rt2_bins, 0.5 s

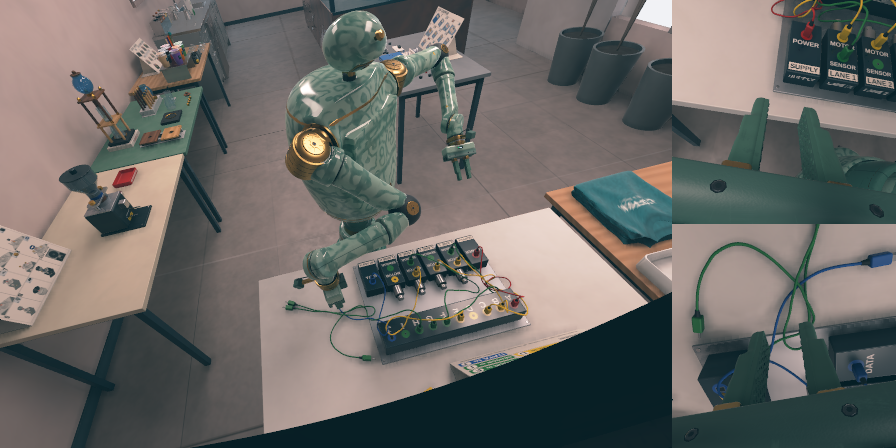R 173 -404 150, 6 7 -100, -76 65 1, 26. L 343 247 209, 51 -57 -64, -74 -67 0, 26. Base. Camera 505 -728 985, -45 52 -73, 83 54 -13

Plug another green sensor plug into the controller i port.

0 44 118 121 58 188 68 195 128 128 128 128 128 128 195 128 128 128
